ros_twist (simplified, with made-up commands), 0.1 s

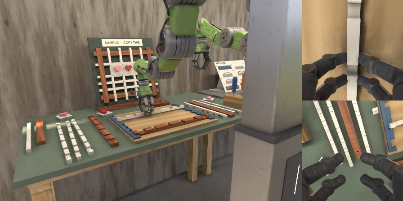R 555 -324 1104, 0 0 -100, 29 96 0, 23, tips 18 -20 146, 18 19 147, -18 19 147, -18 -19 147. L 551 86 881, -14 -1 -99, 99 0 -14, 10, tips 18 13 146, 18 -13 146, -18 -13 145, -18 13 146. Base. Camera -398 591 1210, 85 -48 -24, -50 -87 -3

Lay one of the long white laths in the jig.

right_twist: {linear: {x: 0.000, y: 0.000, z: 0.000}, angular: {x: 0.00, y: 0.00, z: 0.00}}
right_gripper: {position: 0.023}
right_thumb: {thumb_x: 0.000, thumb_y: 0.000, thumb_z: 0.000}
right_index: {index_x: 0.000, index_y: 0.000, index_z: 0.000}
right_middle: {middle_x: 0.000, middle_y: 0.000, middle_z: 0.000}
right_ring: {ring_x: 0.000, ring_y: 0.000, ring_z: 0.000}
left_twist: {linear: {x: 0.008, y: -0.006, z: -0.003}, angular: {x: 0.00, y: 0.00, z: 0.00}}
left_gripper: {position: 0.000}
left_thumb: {thumb_x: 0.000, thumb_y: 0.000, thumb_z: 0.000}
left_index: {index_x: 0.000, index_y: 0.000, index_z: 0.000}
left_middle: {middle_x: 0.000, middle_y: 0.000, middle_z: 0.000}
left_ring: {ring_x: 0.000, ring_y: 0.000, ring_z: 0.000}
cmd_vel: {linear: {x: 0.000, y: 0.000}, angular: {z: 0.00}}
